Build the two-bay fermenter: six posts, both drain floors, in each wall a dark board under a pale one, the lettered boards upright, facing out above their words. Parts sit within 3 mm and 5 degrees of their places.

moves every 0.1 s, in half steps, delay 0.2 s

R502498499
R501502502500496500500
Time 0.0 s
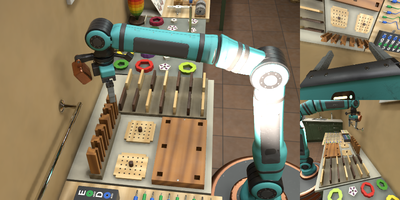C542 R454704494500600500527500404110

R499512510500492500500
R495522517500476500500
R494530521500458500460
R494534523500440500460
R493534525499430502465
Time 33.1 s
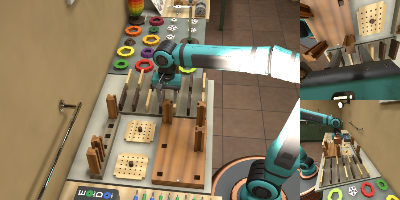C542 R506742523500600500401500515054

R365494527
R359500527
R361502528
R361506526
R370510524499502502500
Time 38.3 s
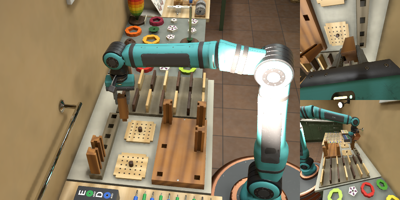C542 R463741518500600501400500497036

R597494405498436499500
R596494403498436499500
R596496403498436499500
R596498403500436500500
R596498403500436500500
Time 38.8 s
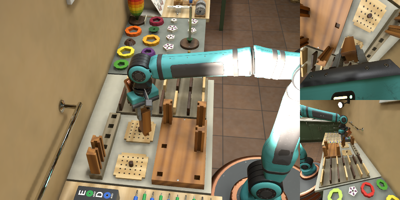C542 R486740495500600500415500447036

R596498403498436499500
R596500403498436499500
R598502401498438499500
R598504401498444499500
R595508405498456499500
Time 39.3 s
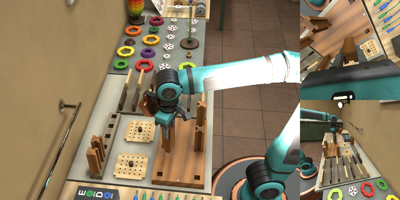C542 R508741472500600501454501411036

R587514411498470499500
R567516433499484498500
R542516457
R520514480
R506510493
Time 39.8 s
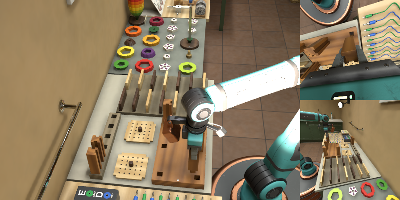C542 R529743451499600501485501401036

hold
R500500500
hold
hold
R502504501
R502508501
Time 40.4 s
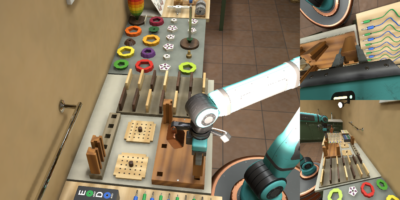C542 R531746448500600500485500401036

R502512501
R500514500
R500518500
R502520501
R502522501498500501500
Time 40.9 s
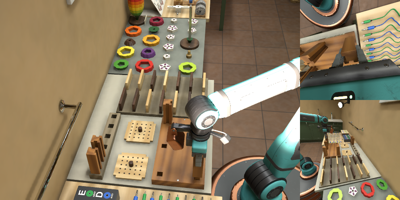C542 R531748448500600500485500401036

R502522501
R502518501
R502512499
hold
R500500500
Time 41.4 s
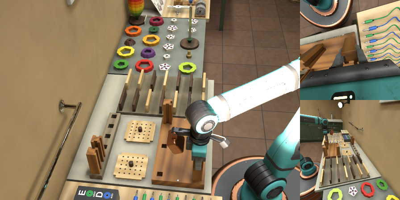C542 R531754448500600500485500401036

R500500500
hold
hold
R502500501500500500518
hold
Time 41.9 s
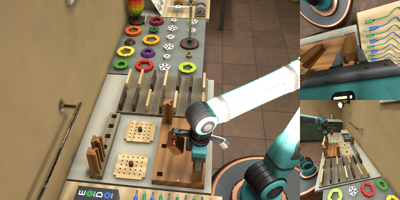C542 R531754448500600500485500401036

hold
hold
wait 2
R500482500
R496460501499500502508
R477428502499506502500
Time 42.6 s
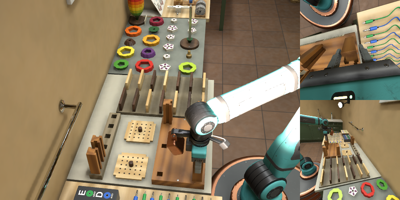C542 R531755448500600500485500401054

R453408506499516504500
R417414509500534508500
R391436513501550511500
R376466515498562514500
R371484518498570516500
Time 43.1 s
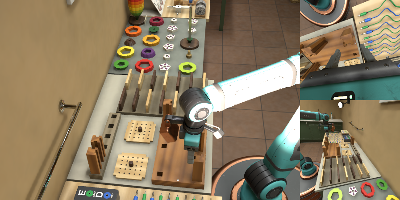C542 R523739449497600500475499403062

R371494518495572517500
R371498518495572517500
R371500518493572519500
R371502518491570520500
R372502516489570520500
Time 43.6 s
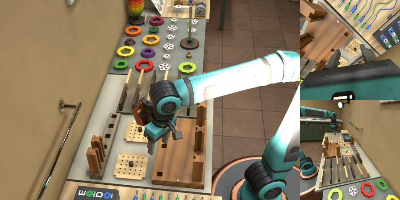C542 R493734453486599502428491431062

R372502516487570519500
R372502516484570521500
R369504518482566520500
R369508518485554517500
R376514517489540512500
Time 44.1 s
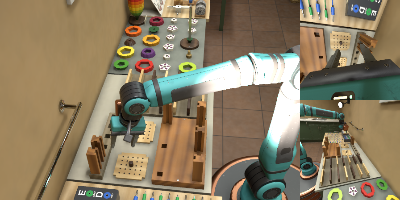C542 R462735457473596504405474483062

R406518513494522507500
R440516507497510505500
R474510504
hold
hold
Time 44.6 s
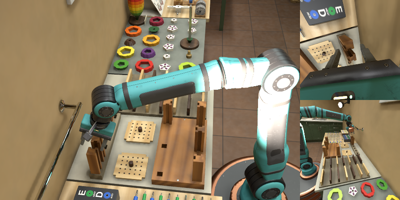C542 R436739460467594505407467513062

hold
R502508501
R502518501
R502526501
R502530501501500498500
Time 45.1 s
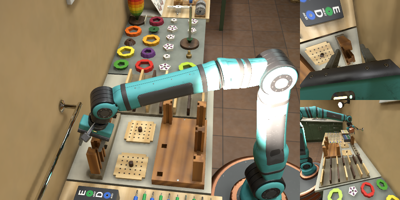C542 R435740461466594505407466514062

R504538501500500485500
R504544499497500472500
R504544499494500467500
R504538499495500470500
R504530501497500472500
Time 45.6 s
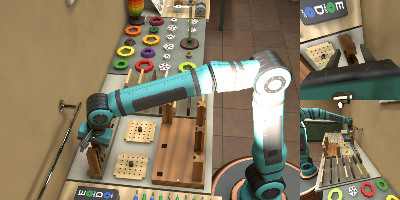C542 R435750461477597504404476514062

R504526499496500474500
R504520499497500481500
R504512499498500485500
R504504499
R502502501499500496500
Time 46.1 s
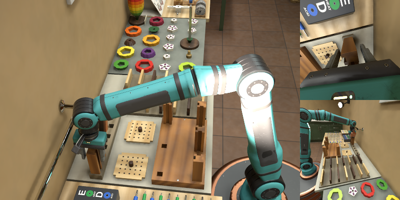C542 R435757461497600501401497515062

hold
R502498501500500500460
R502496499500500500460
R502496499500500500460
R502498499500500500490
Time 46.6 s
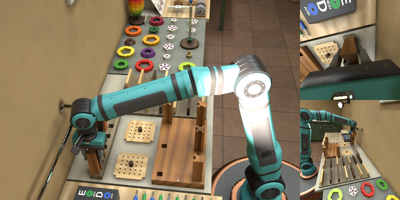C542 R436758461500600500401500515037

R502498501500500500490
R502496501500500500490
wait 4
R502490499
R502480499
R502468501
R502462501
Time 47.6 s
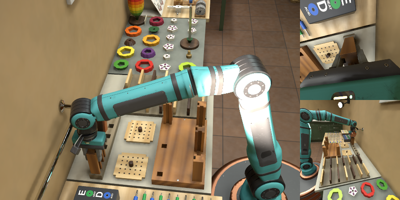C542 R436757461500600500401500515036

R502466501
R501476498
R501486498
hold
hold
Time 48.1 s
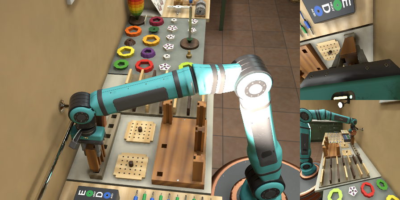C542 R436750461500600500401500515036

hold
R519498499
R542496497
R579492492
R611486486
R636478484
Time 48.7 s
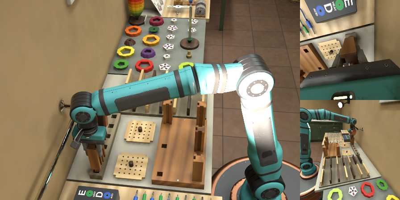C542 R438750460500600500401500515036

R647468482
R651466483
R652470482
R645484484501500498500
R630500484
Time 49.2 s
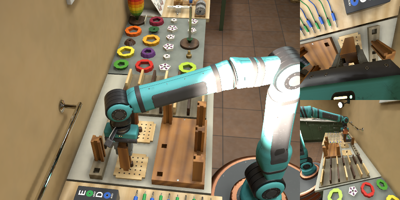C542 R469745457499600500401499515036

R594516489
R557524494
R525520498
R508510500
R504502501
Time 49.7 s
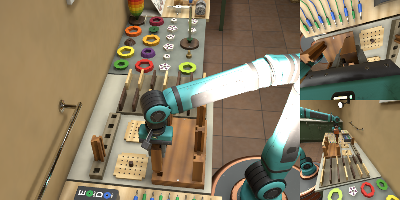C542 R496746454500600501401500515036

R502500501
hold
hold
R502502501
R502508501
R502512501
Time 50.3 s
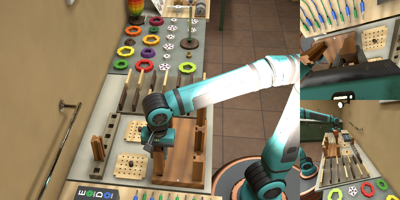C542 R496748454500600501401500515036

R502514501
R502516501
R502520501
R502522501
R502520501
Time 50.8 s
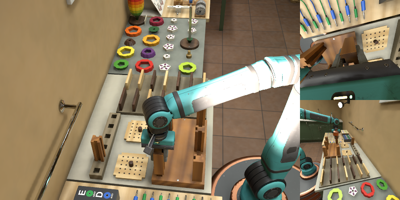C542 R497752454500600501401500515036

R502514501
R500510500
R502506501
hold
hold
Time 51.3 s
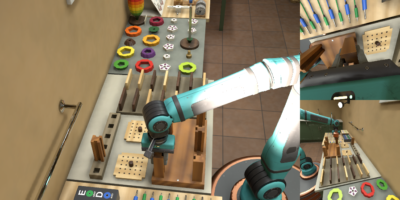C542 R496756454500600501401500515036

R502500501502500501518
hold
hold
hold
hold
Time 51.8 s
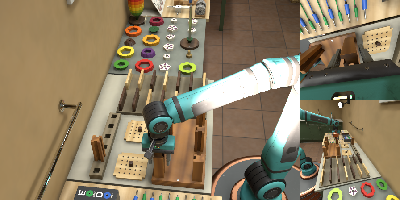C542 R497757454500600501401500515054

hold
R502478501
R500458500
R498428501
R489412503500500500508
R456420518499500504500
R415444532501500511500
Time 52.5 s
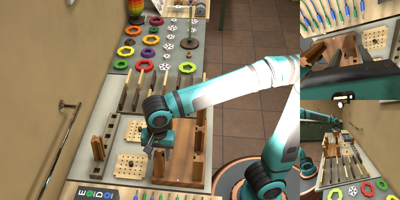C542 R496748454500600501401500515056

R376472546503500521500
R353488555503500528500
R344496559504500534500
R342498558504500534500
R349500556504502532500
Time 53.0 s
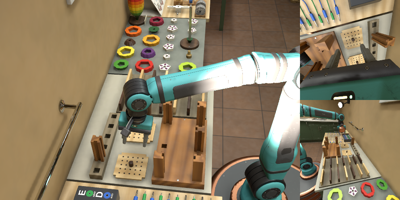C542 R471738463487599502402486514062

R360502553503502528500
R394504541503500519500
R431504527
R468502512
hold
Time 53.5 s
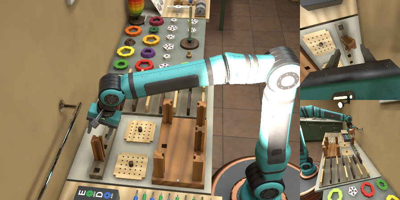C542 R440739475467594505407467514062

hold
hold
R502508499
R502518499
R502528499
